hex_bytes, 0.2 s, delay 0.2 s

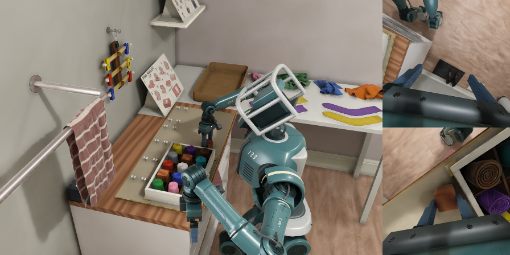R 91 1130 1618, 0 100 0, -59 0 -81, 47. L 12 919 836, 1 100 1, 2 1 -100, 110. Base. Camera 1210, 0 54 84, 100 0 0

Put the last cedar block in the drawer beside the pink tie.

80181C5EB8017FF7E3A8B800800800800800800000800800800
